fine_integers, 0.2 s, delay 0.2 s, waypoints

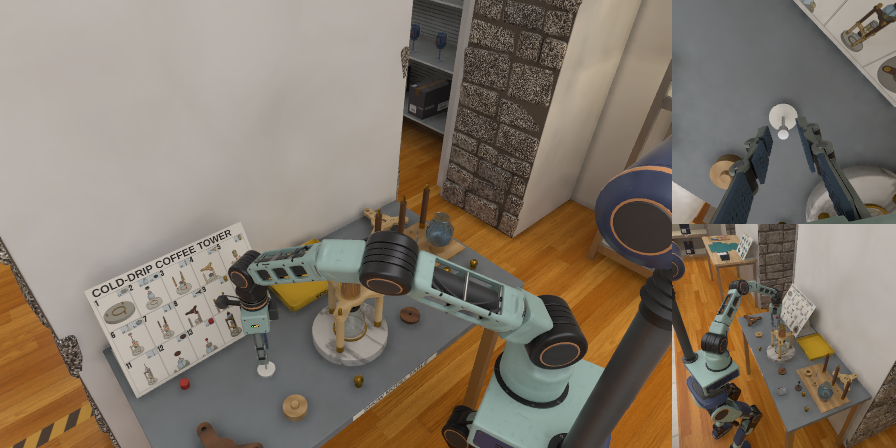R 620 181 843, -1 -1 -100, 61 -80 0, 35. Base. Camera 62 721 1846, 42 -66 -62, -85 -53 -1
62003,18139,84328,29726,10039,-135,3457,0,0,0

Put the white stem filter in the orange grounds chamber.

62046,18167,84327,29698,10118,-159,0,-49,27,0
